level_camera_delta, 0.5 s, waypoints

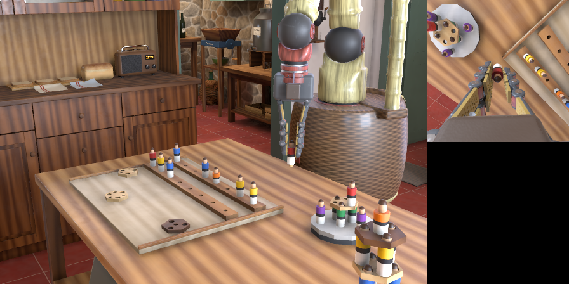R 185 358 1185, -1 100 0, -98 -1 18, 18. Base. Camera 537, 0 28 96, 100 2 0

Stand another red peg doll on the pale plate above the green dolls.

R620481424500483499482 B500500500
